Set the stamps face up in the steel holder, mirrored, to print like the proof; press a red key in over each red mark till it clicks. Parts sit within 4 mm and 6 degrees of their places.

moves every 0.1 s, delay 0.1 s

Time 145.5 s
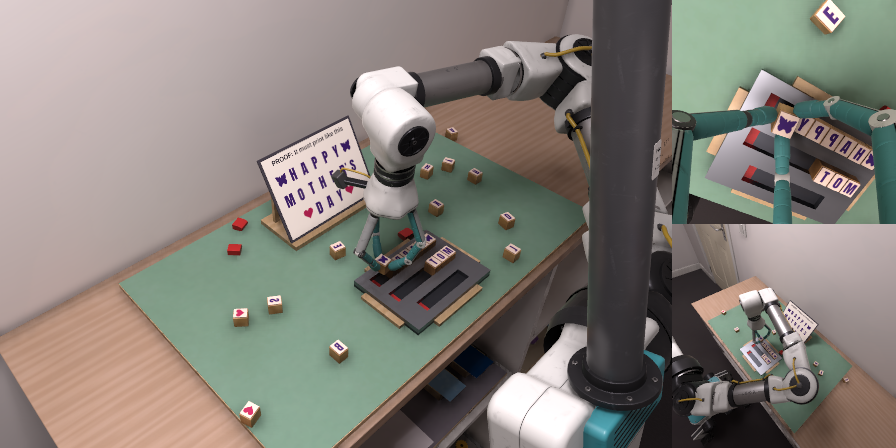C542 R516675427497599510572495569020t500486697i517507698m484507698e592607467

hold
Ri486497496
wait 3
R500499499
hold
hold
R500499499500507498500
R499500499500512496500
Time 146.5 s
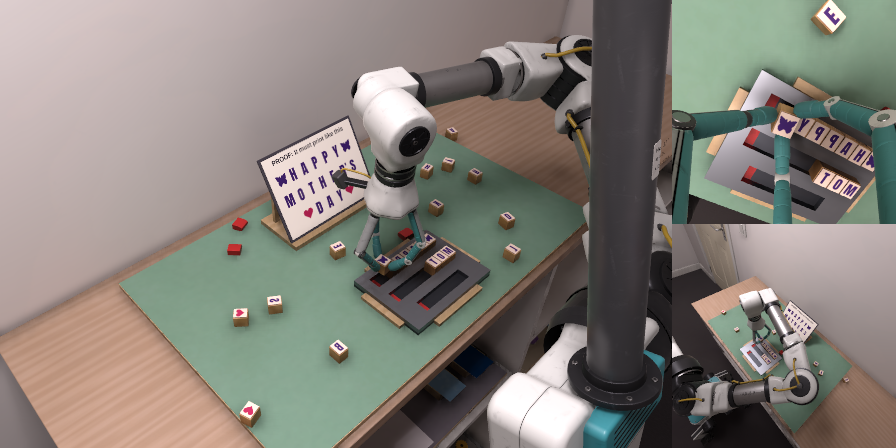C542 R516675427497599510572495569020t500487697i517508698m484507698e593607467

R499504499499512496500
R499509499
R500512499m515498495
R500512499
R500511498
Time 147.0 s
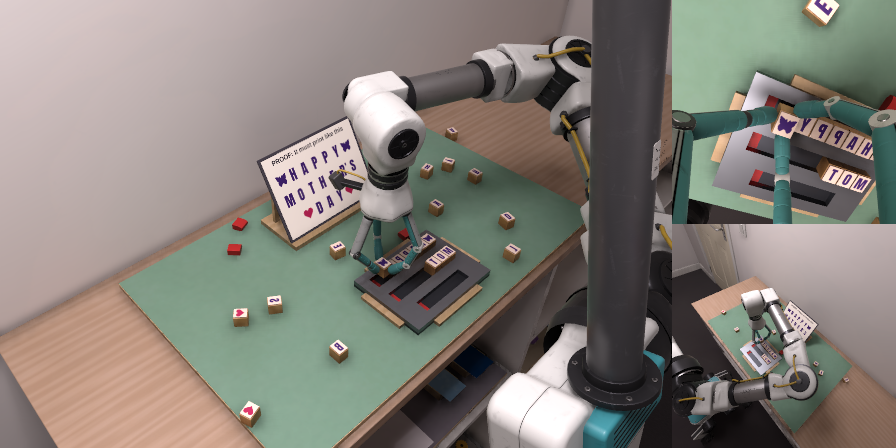C542 R516677427502600509579493561020t500487697i517508698m484507698e590608467

R500510498
R501508499i485497496
R501506500
hold
R502501500
